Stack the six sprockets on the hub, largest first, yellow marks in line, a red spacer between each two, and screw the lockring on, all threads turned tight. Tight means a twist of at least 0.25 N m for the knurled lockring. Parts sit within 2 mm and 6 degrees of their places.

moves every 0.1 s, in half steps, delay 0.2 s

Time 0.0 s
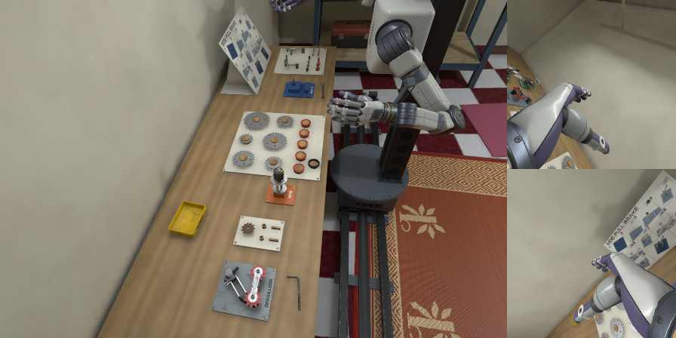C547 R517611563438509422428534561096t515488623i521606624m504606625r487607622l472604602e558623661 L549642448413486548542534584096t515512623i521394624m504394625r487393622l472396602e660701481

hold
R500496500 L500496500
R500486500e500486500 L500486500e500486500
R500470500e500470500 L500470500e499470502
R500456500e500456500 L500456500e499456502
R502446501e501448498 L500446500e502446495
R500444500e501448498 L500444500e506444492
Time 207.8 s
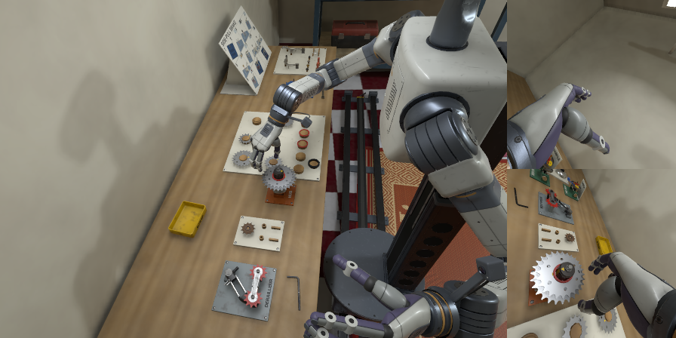C547 R489693438497600499425497433068t515506624i524588626m506588625r490540566l479539560e557664519 L515610293414486549542534584096t515512623i521394624m504394625r487393622l472396602e627669325

R446520566500490500500t500495500i500504500m500504500
R445520568501490498500i500503500m500503500
R448522567501488498500t500495500i500505500m500505500
R448522567500488500500t500497500
R453526560500488500500t500496500i500504500m500504500
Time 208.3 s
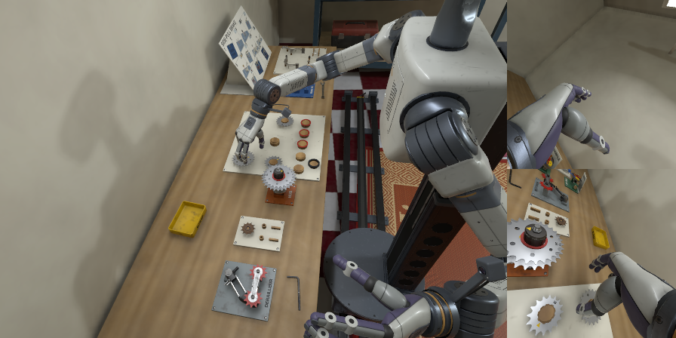C547 R476698454498600499432498427080t515499624i524594626m507594625r490540566l479539560e556658523 L515610293414486549542534584096t515512623i521394624m504394625r487393622l472396602e627669325

R460534550500490500500
R472542533501490498500t500497500i500503500m500503500
R485544518501492498500
R495534506
R499518502500498500500
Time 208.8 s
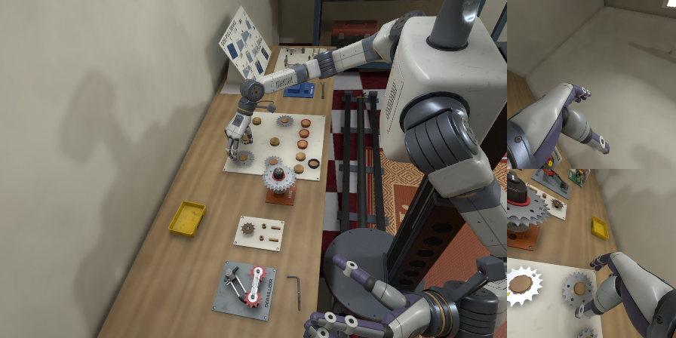C547 R468706465499600499439499421090t515494624i524600626m507599625r490540566l479539560e554657523 L515610293414486549542534584096t515512623i521394624m504394625r487393622l472396602e627669325

hold
hold
hold
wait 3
R503516499
R503530497
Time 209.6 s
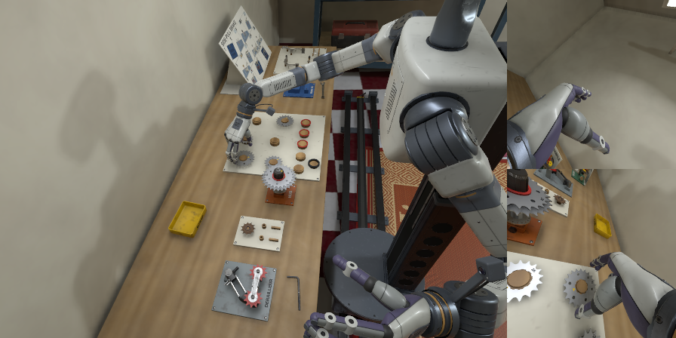C547 R467709466499600499440499420091t515494624i524600626m507600625r490540566l479539560e554658521 L515610293414486549542534584096t515512623i521394624m504394625r487393622l472396602e627669325

R503538497
R501532498
R500522500
R500510500
hold
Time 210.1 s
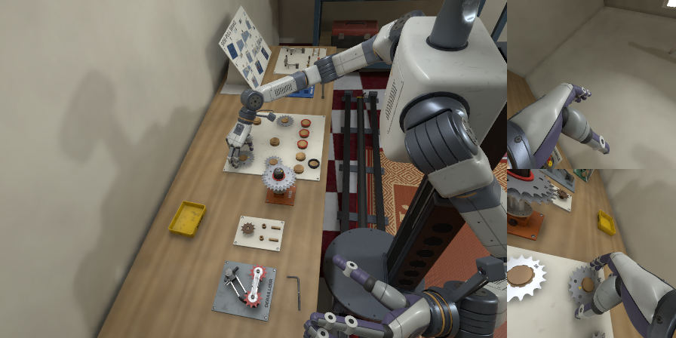C547 R468716465500600499440499420091t515494624i524600626m507600625r490540566l479539560e555661519 L515610293414486549542534584096t515512623i521394624m504394625r487393622l472396602e627669325

hold
Rt500506500i500496500m500495500
hold
Rt500505500i500496500m500495500
Rt500502500i500501500m500499500
Rt500507501i500499500m500497500r500500499l500500499
Rt500509501i500497500m500496500r500500497l501500497
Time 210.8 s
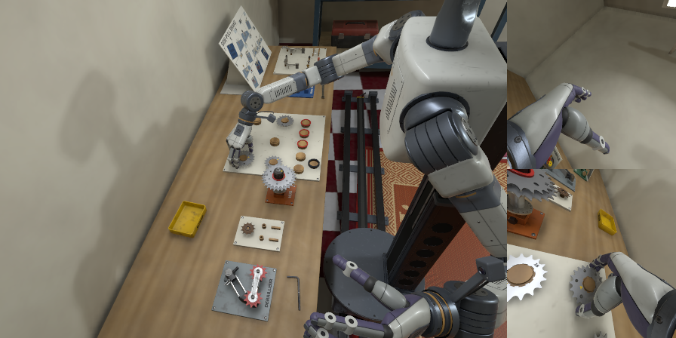C547 R468717465499600499440499420084t515498624i524597626m507597625r490540566l479539559e555661519 L515610293414486549542534584096t515512623i521394624m504394625r487393622l472396602e627669325

Rt500509501m500495500
Ri499496501m500494500r500500497l501500497
Rr500500497
Rl500500498
Rr499500497l500500498
hold
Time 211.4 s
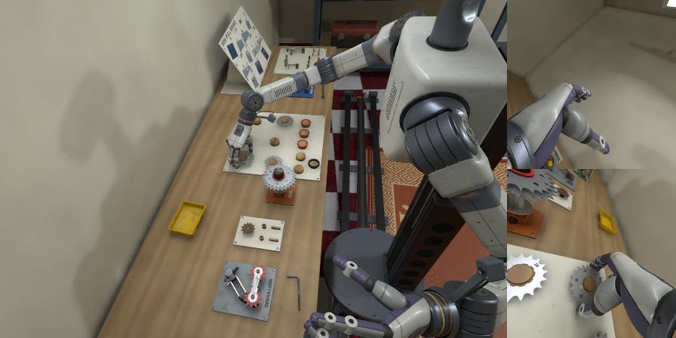C547 R468717465499600499440499420083t515499624i524596626m506596625r491540561l479539555e555661519 L515610293414486549542534584096t515512623i521394624m504394625r487393622l472396602e627669325

R500498500
R502496501i500497500r500501499l500501499
R501494503
R499494502e498492505
Rr500501499l500501499
hold
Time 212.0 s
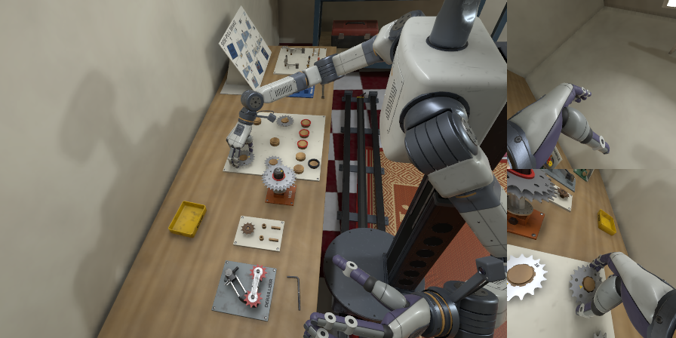C547 R468716465499600499440499420082t515499624i524596625m506596625r490541558l478540553e555661520 L515610293414486549542534584096t515512623i521394624m504394625r487393622l472396602e627669325

hold
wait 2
R501492498
R501482498
R500468500500504500500
R503458497500508500500
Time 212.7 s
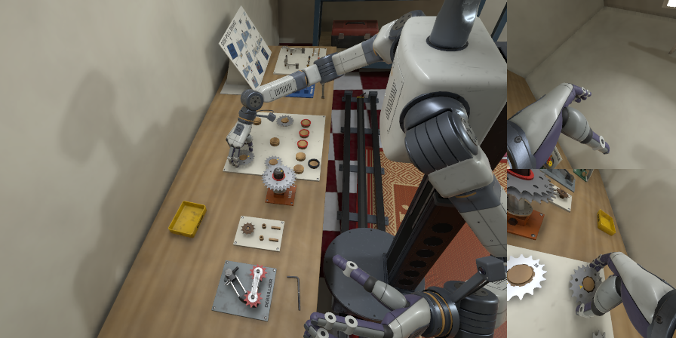C547 R468715465499600499440499420082t515499624i524596625m506596625r490542558l478541552e554660520 L515610293414486549542534584096t515512623i521394624m504394625r487393622l472396602e627669325

R517446481500514500500
R531440461502518501500
R543440445502520501500
R549446439500520500500
R551448435500520500500
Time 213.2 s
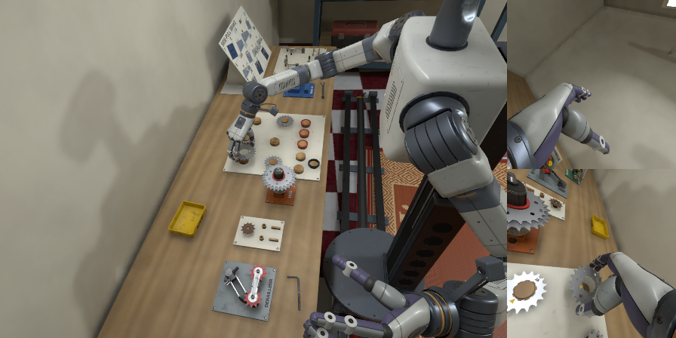C547 R472703460499600500432499427082t515499624i524596625m506596625r490542558l478541552e556658524 L515610293414486549542534584096t515512623i521394624m504394625r487393622l472396602e627669325

R551448435500520500500
R547450440500520500500
R542456446500518500500
R532466458500514500500
R524476471500508500500
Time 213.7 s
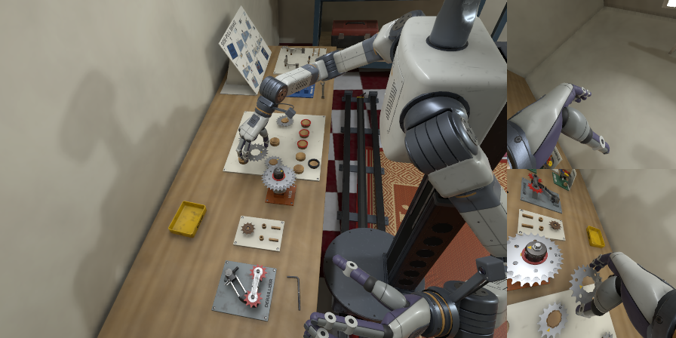C547 R484690445498600500420498440082t515499624i524596625m506596625r490542558l478541552e555660521 L515610293414486549542534584096t515512623i521394624m504394625r487393622l472396602e627669325

R511488485500504500500
Rt499508501r500501500
R500500500
hold
hold
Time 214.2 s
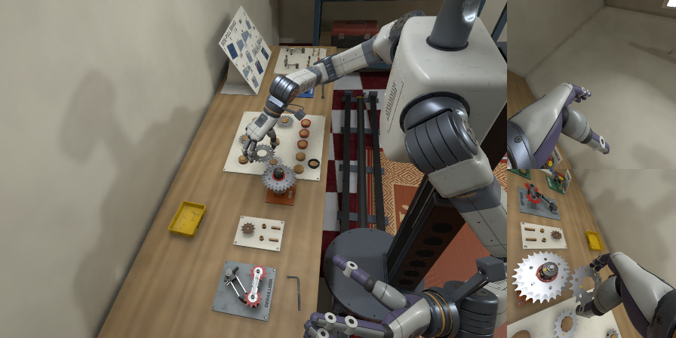C547 R488685440498600500417498444082t515499624i524596625m506596625r490542558l478541552e554661519 L515610293414486549542534584096t515512623i521394624m504394625r487393622l472396602e627669325

R511500485
R522500470
R535502457
R539502452502500501500
R542502446
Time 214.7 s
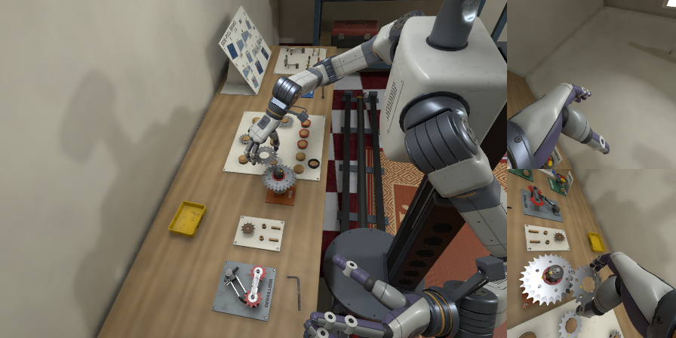C547 R492686435498600500417498444082t514499624i524596625m506596625r490542558l478541552e554663516 L515610293414486549542534584096t515512623i521394624m504394625r487393622l472396602e627669325

R541502448
R534506458
R521512472
R511518485502498501500
R504524495
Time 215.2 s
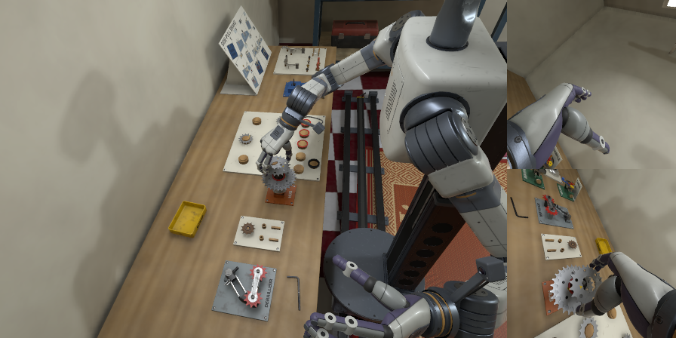C547 R501687424497600501417498444082t514499624i524596625m506596625r490542558l478541552e552667509 L515610293414486549542534584096t515512623i521394624m504394625r487393622l472396602e627669325

R502518501500500500500
R502510501
R500504500
R499502502
R497500501
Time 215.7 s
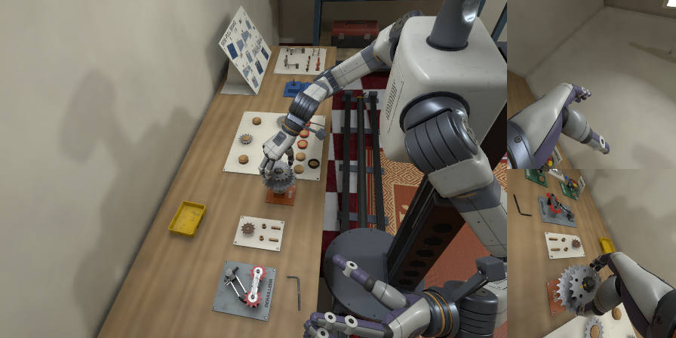C547 R501691423497600501417498444082t514499624i524596625m506596625r490542558l478541552e554668509 L515610293414486549542534584096t515512623i521394624m504394625r487393622l472396602e627669325

R497500501
R498500499t501508501i500496501
R501500498
hold
R503502499
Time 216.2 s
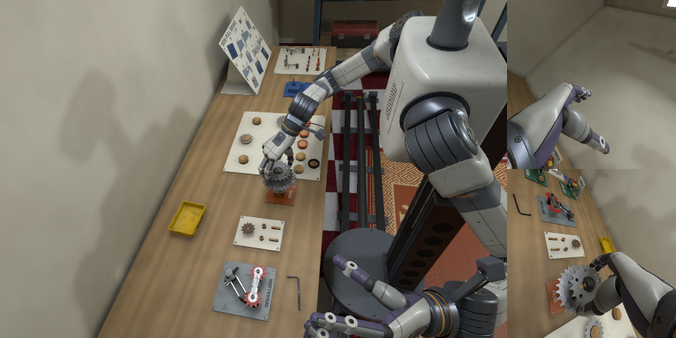C547 R501691423497600501417498444082t515499624i524596626m506596625r490542558l478541552e554668509 L515610293414486549542534584096t515512623i521394624m504394625r487393622l472396602e627669325

R502502501
R501502503
hold
R500502500
hold
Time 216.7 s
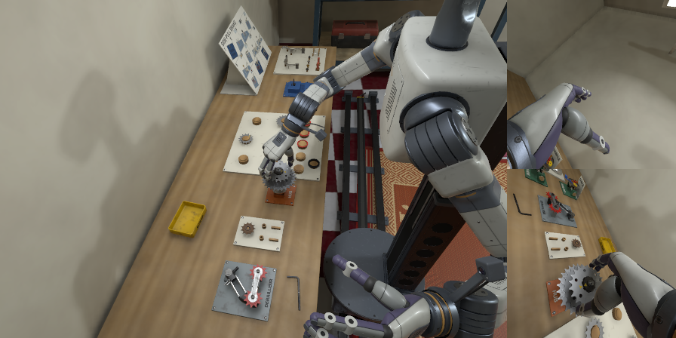C547 R501691423497600501417498444082t515499624i524596626m506596625r490542558l478541552e554669509 L515610293414486549542534584096t515512623i521394624m504394625r487393622l472396602e627669325

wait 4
R500500500
R500502500
R500504500
R500506500
R500510500
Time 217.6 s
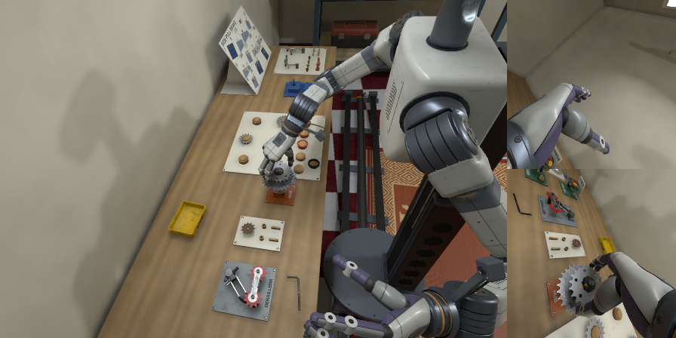C547 R501692423497600501417498444082t515499624i524596626m506596625r490542558l478541552e554669509 L515610293414486549542534584096t515512623i521394624m504394625r487393622l472396602e627669325

R500514500
R500516500
R500512500
R500506500
Rt500506500i499498500m500496500
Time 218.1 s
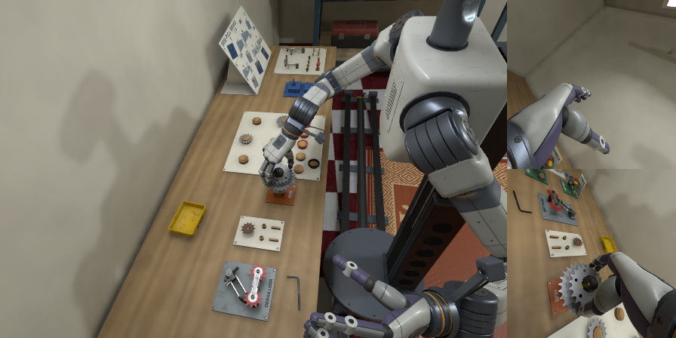C547 R501695423497600502417499444082t515499624i524596626m506596625r490542558l478541552e556670509 L515610293414486549542534584096t515512623i521394624m504394625r487393622l472396602e627669325

Rt500502500i500499500m500499500
Rt500499500i500501500m500501500
Rt500497500i500503500m500503500
Rt500495500i500505500m500505500
Rt500494500i500503500m500506500r500498503l501498502
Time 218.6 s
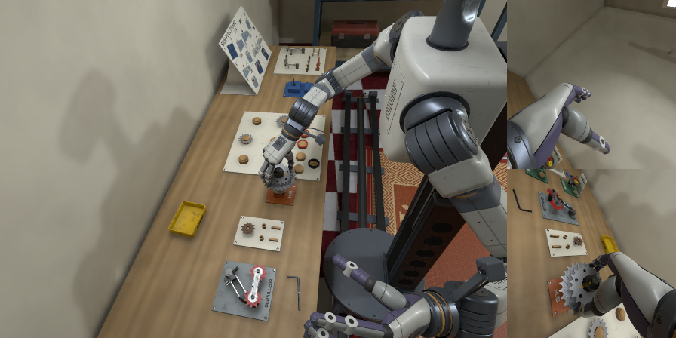C547 R501695423497600501417498444085t515497624i524597625m506597625r490542558l478541552e556670509 L515610293414486549542534584096t515512623i521394624m504394625r487393622l472396602e627669325

Ri500502500r500498504l501498503
Rr500497504l500499506
Rr500498503
Rr500500502
Rr500500502l501500502
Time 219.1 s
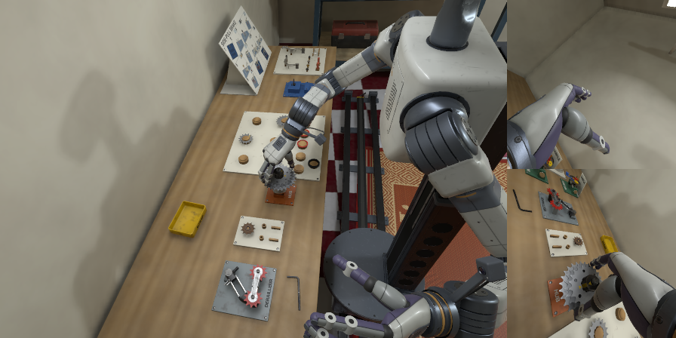C547 R501695423497600501417498444096t515491624i524602625m506603625r490539562l478539557e556670509 L515610293414486549542534584096t515512623i521394624m504394625r487393622l472396602e627669325

hold
Rr500500502
Rr500501501
R500488500t500501500m500499500
R500464500r500501501e479484502
R502440505t500504501i499499500m500498500
R507428514t500508502i499496501m500496501r499501498l500500498
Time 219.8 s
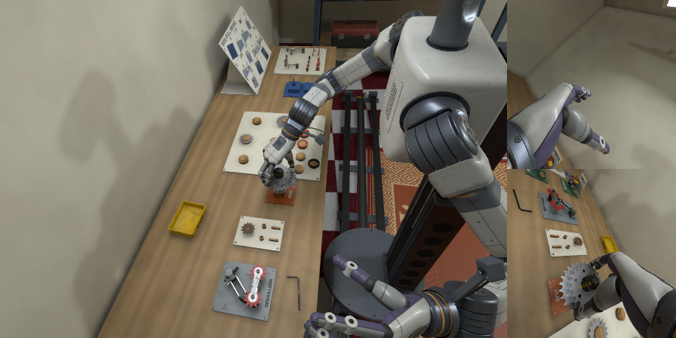C547 R501694423497600501417498444096t515492624i524602625m506603625r491540565l479539560e554669509 L515610293414486549542534584096t515512623i521394624m504394625r487393622l472396602e627669325

R514438528t500504500i500495500m500495500r499500500l500500499
R520464544t500502500i500499500m500499500
R528494563499500497500t500504500i500499500m500498500r500500498l500500498
R533514577t500499500i500501500m500499500r500500501l500500501
R540526586498500499500t500502500i500498500m500497500r501500500l501500500
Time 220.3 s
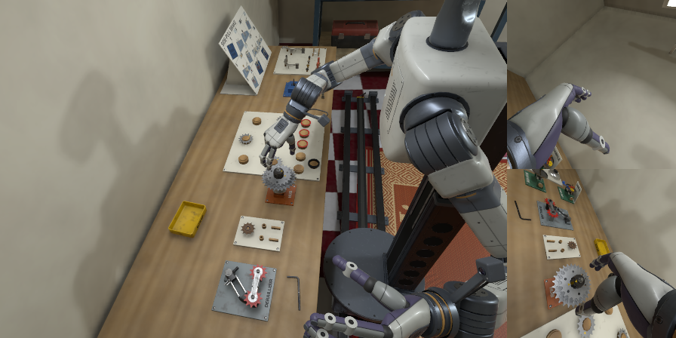C547 R504681430497600501417498444086t515497625i524598626m506599625r490540565l479539559e555664517 L515610293414486549542534584096t515512623i521394624m504394625r487393622l472396602e627669325

R543530590t500501499i500497499m500496500r500500502l500500502
R543532594i500491499m500495500l500500501
R541532593t500502500i500496500m500495500
R541532593t500505500i500495500m500495500
R542532591498500499500i500495500m500495500
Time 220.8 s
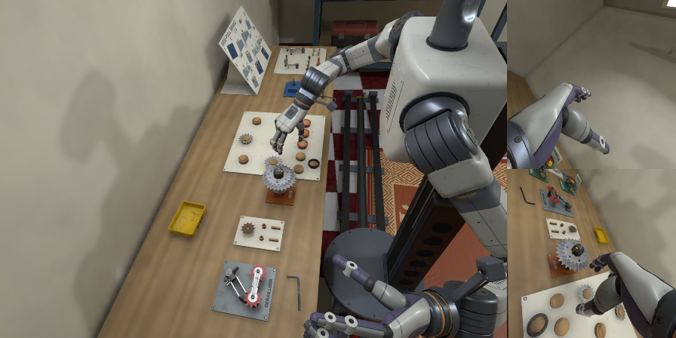C547 R513686449497600500417498444078t515500624i523593625m506594625r490540566l479539560e574660533 L515610293414486549542534584096t515512623i521394624m504394625r487393622l472396602e627669325

R542532591m500495500
R541536589t500504500i500496500m500495500
R533546577t500504500i500495500m500495500
R524562555498500499500t500504500i500495500m500495500
R514568533t500504500i500496500m500496500
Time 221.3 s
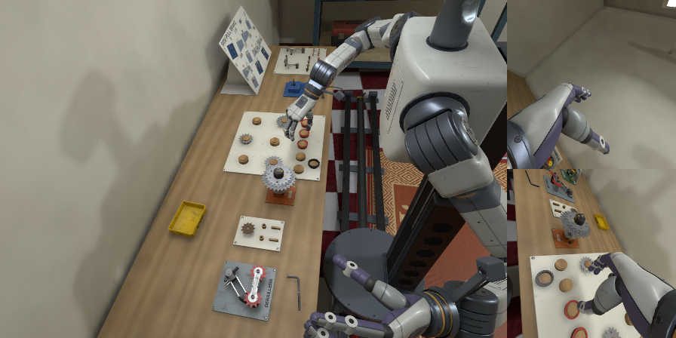C547 R525696474497600499417498444063t515507625i523585625m506585625r490540566l478539560e602638550 L515610293414486549542534584096t515512623i521394624m504394625r487393622l472396602e627669325

R507560514t500504500
R501542503t500504500
R500520500t500503500i500498500m500497500r500500499l500500499
Ri500499500m500499500r501500500l501500500
R500500500r501500500
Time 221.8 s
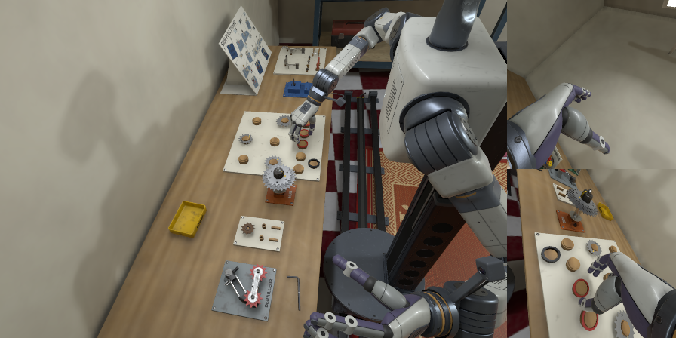C547 R528709480498600498417497444053t515512625i523580625m506580625r490540566l478539560e606638550 L515610293414486549542534584096t515512623i521394624m504394625r487393622l472396602e627669325

Ri500501500m500501500r500500501
Rr499500500
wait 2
R500514500
R499530502
R501538503
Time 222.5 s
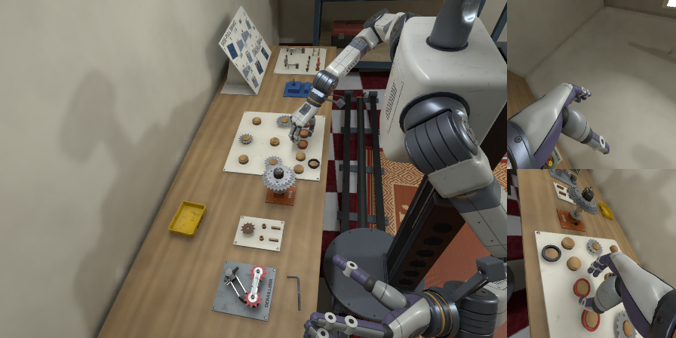C547 R528710480498600499417497444051t515514625i523580625m506580625r490540566l479539560e606639549 L515610293414486549542534584096t515512623i521394624m504394625r487393622l472396602e627669325

R499532502
R500520500
R500510500
hold
hold
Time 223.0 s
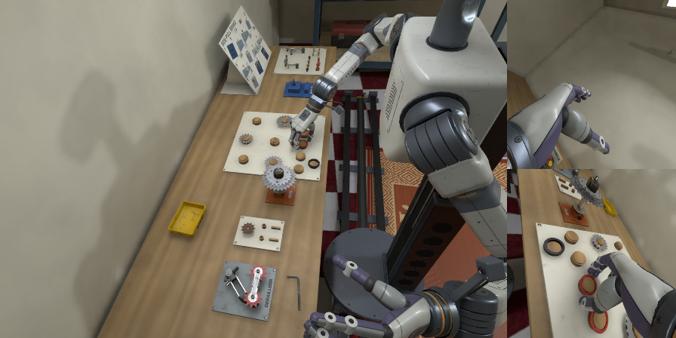C547 R527717481498600499417497444051t515514625i523580625m506580625r490540566l479539560e606642548 L515610293414486549542534584096t515512623i521394624m504394625r487393622l472396602e627669325

Rt500505500i500495500m500495500
hold
Rt500505500i500495500m500495500
Rt500504500i500495500m500495500
Rt500504500i500495500m500495500
Rt500502500i501500500m500499500
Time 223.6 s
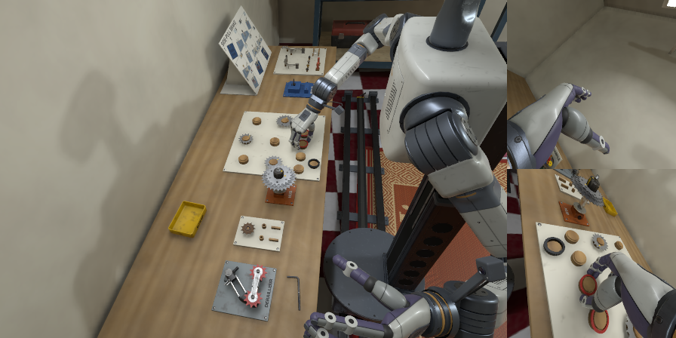C547 R527717481498600499417497444042t515518625i523575625m506575625r490540566l479539560e606642548 L515610293414486549542534584096t515512623i521394624m504394625r487393622l472396602e627669325

Rt500504499i500500499m500499499r500500498l500500498
Rr500500497
Rt500505499i499497500m500497499l500500497
Rr500501498
hold
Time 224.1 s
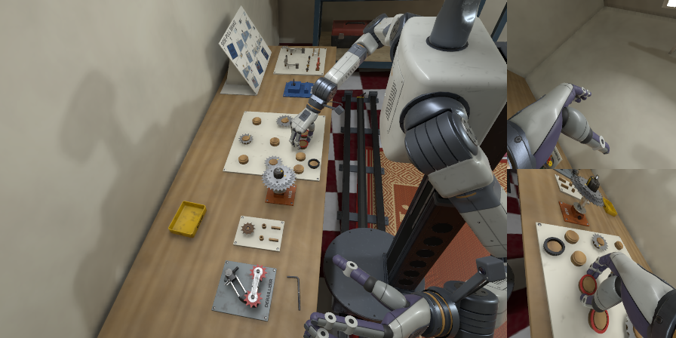C547 R527717481498600499417497444039t515519624i524574625m506573625r490540564l479539557e606642548 L515610293414486549542534584096t515512623i521394624m504394625r487393622l472396602e627669325

hold
R501492498
R501480498
R498460499
R498440499
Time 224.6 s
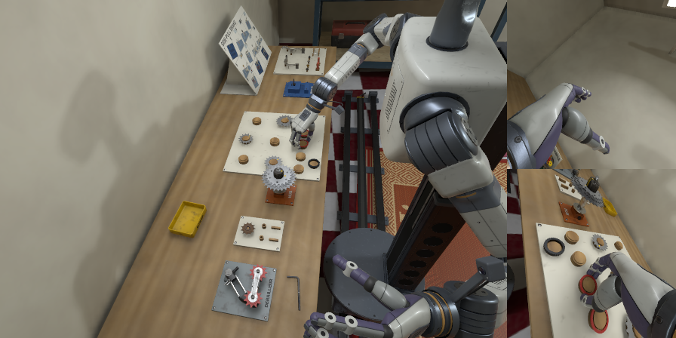C547 R528715480498600499417497444039t515519624i523574626m506573625r490541563l479539556e606642548 L515610293414486549542534584096t515512623i521394624m504394625r487393622l472396602e627669325

R500422500
R500410500
R499406497501498498500
R496406489
R488414473e472494503
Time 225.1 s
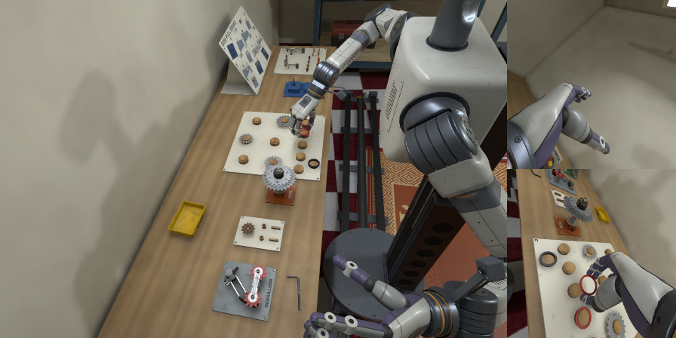C547 R527696480498600499417498444039t515519624i523574626m506573625r490541563l479539556e606632552 L515610293414486549542534584096t515512623i521394624m504394625r487393622l472396602e627669325

R479426453502500501500e451526496
R469444433
R461462417
R456482408
R456496403500498500500
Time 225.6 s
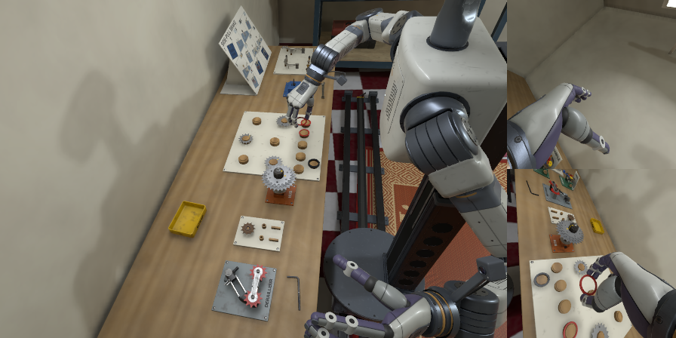C547 R522679467498600500418498443039t515519624i523574626m506573625r490541563l479539556e591641548 L515610293414486549542534584096t515512623i521394624m504394625r487393622l472396602e627669325

R458506404
R458510404
R458512404502500501500
R458512404
R459514407
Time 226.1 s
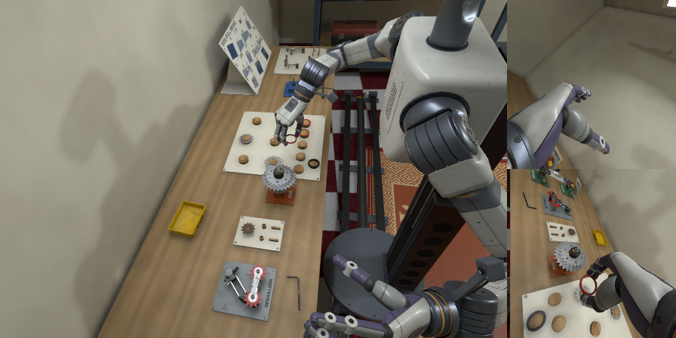C547 R511680443498600500418499443039t515519624i523574626m506573625r490541563l479539556e564659529 L515610293414486549542534584096t515512623i521394624m504394625r487393622l472396602e627668325

R461518412
R470520431
R478520451
R489512475
hold
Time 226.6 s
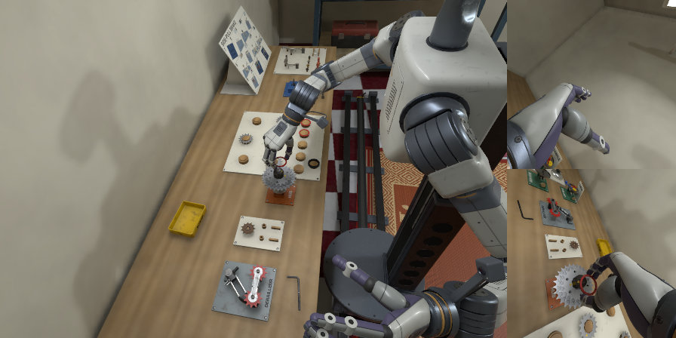C547 R502684425498600501418499443039t515519624i523574626m506573625r490541563l479539556e552664512 L515610293414486549542534584096t515512623i521394624m504394625r487393622l472396602e627668325

hold
hold
R500500500
R500508500497500501500
R499520502493500501500
